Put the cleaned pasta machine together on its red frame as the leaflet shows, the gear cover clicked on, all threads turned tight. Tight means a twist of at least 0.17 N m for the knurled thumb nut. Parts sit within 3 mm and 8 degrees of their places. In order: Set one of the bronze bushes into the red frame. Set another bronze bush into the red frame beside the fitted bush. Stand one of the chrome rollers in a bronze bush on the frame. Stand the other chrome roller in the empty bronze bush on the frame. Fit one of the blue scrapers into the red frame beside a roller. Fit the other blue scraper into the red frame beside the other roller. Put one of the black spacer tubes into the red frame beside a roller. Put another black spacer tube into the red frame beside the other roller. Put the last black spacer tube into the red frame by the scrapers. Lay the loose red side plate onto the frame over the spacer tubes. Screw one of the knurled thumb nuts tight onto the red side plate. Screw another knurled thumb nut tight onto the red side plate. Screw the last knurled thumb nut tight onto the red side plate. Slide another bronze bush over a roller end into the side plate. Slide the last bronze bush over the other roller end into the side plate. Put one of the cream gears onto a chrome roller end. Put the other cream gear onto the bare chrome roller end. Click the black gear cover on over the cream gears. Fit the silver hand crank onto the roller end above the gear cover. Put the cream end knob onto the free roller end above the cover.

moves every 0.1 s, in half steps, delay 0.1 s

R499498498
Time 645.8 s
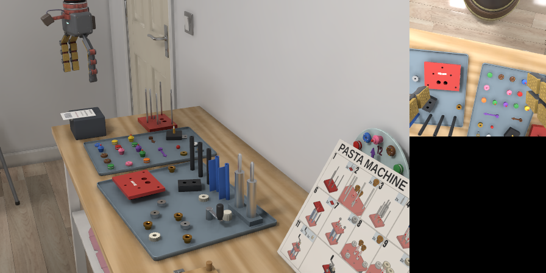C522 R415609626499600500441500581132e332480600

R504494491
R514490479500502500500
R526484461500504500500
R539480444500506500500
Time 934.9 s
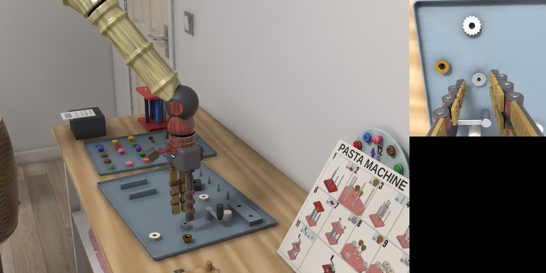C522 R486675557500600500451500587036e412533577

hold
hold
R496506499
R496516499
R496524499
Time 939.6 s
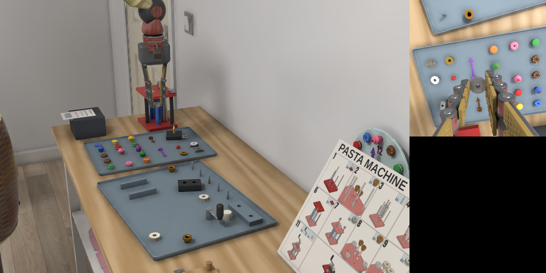C522 R460639675499600499405499467022e386506635

R474480603502464500500
R474482603502464500500
R476484605502464500500
R476484605502464500500
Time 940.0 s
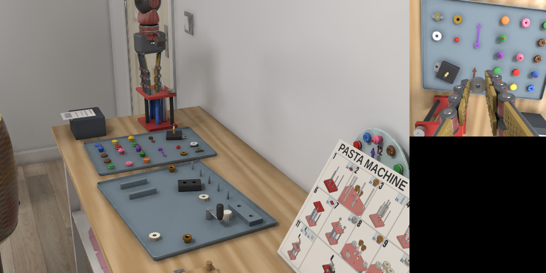C522 R455636698499600499418499443022e384508646

R476486603502464500500
R475488601502464500500
R477488601502466500500
R477490599502466500500
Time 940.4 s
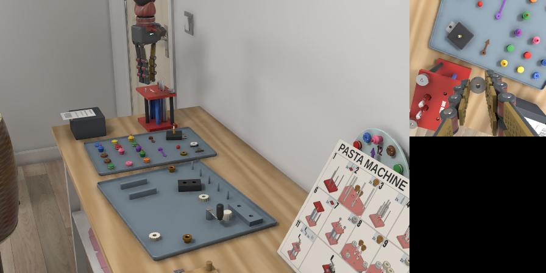C522 R450634718499600499433499426022e383512654

R477492591502468499500
R481496578502472499500
R485500558502478500500
R490510539502486500500
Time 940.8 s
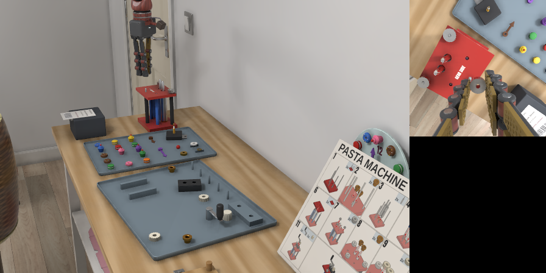C522 R446634738499600499453498412022e382520667

R495526519502492500500
R497538503
R499538496
R501528496
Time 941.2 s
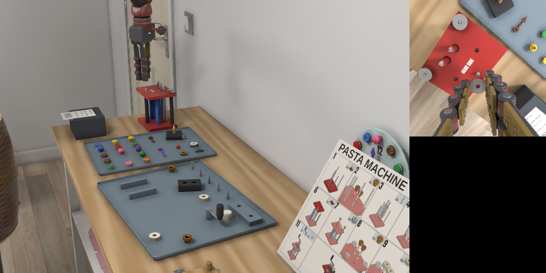C522 R445642741499600499456499410022e383525670

R499512496
R499500496
hold
hold
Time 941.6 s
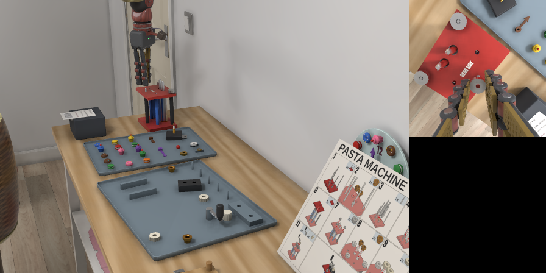C522 R445644741499600499456499410022e383525670

hold
hold
R501496496
R501496494
hold
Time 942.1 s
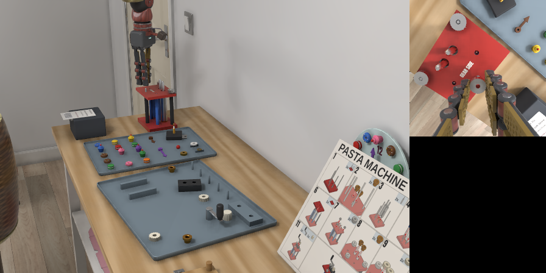C522 R445644741499600499456499410022e383525670

hold
hold
R499498498
R499502498
R499506496
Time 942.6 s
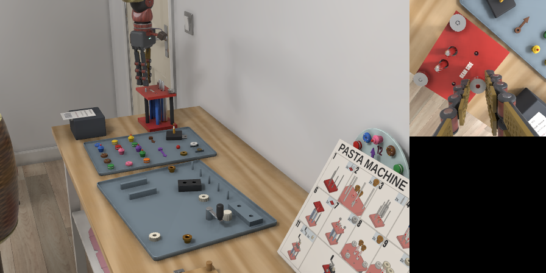C522 R445644741499600499456499410022e384526670

R499506496
R499506496
R499506498
R499506498
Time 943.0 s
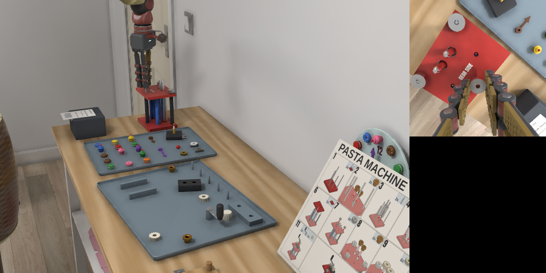C522 R445647741499600499456499410022e384527671

R499506498
R499508496
R499506496
R499504496
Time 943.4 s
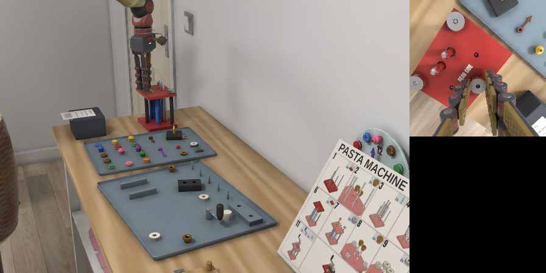C522 R445649741499600500456499410022e384528671

R499500496
hold
hold
R499500496500544500500
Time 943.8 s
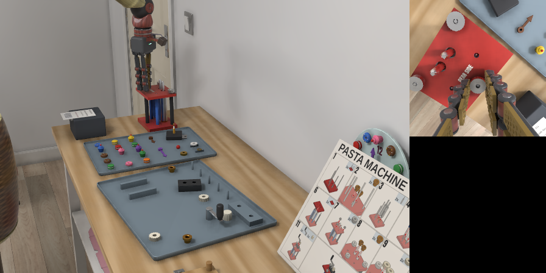C522 R445649741499600500456499410022e384528671

R499500496500588500500
R499500496500606500500
R499500498500606500500
R499500498500606500500
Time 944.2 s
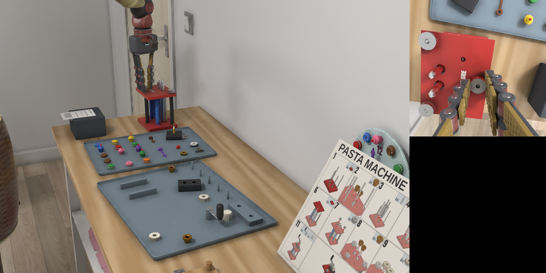C522 R445649741499600500409500459022e384528671

R499500498500608502500
R499500498500608502500
R499498496500608502500
R499498498500608500500
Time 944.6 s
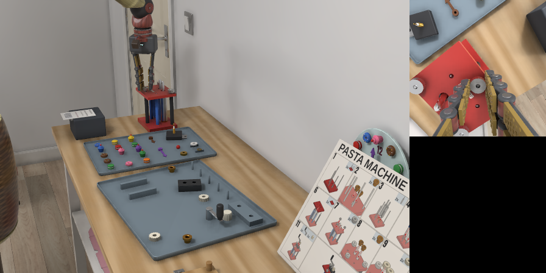C522 R445649741499600500404499527022e384528671

R499498498500608500500
R499498498500606500500
R499498498500606500500
R499498498500606500500
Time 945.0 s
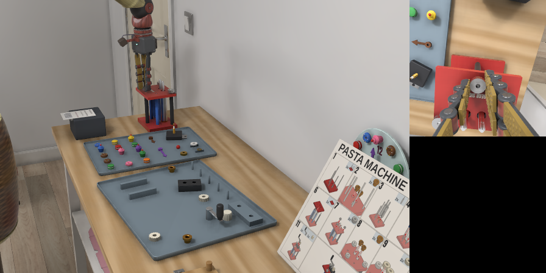C522 R445649741499600499460501592022e384528671

R499498498502606500500
R499498498502606500500
R499498498500606500500
R499498498500606500500
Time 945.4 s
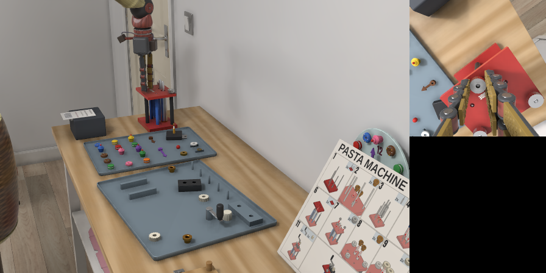C522 R445649741499600499537501593022e384528671

R499496498500606500500
R499496498502606500500
R500496498500606500500
R500496498500606500500
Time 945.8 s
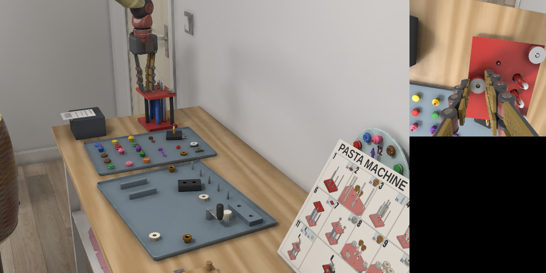C522 R445649741499600500588501548022e384528671

R500496498500606500500
R500496498500606500500
R500496498500600500500
R500496498500564500500
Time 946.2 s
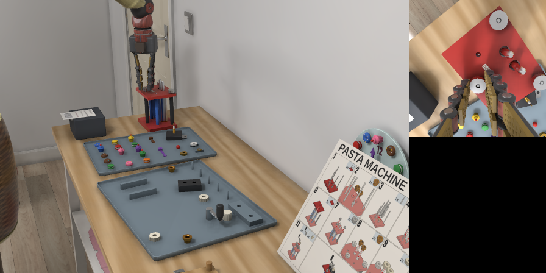C522 R445649741499600499593501464022e385528671

hold
hold
hold
R501496496502500499510
R501496496502500499509
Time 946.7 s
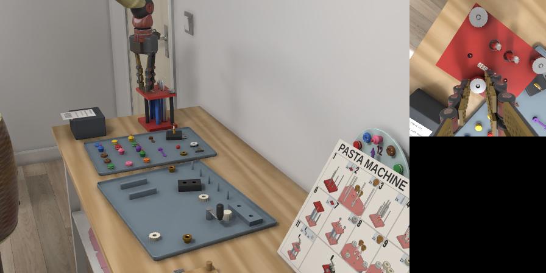C522 R445649741499600499589501455022e384528671

hold
hold
hold
hold
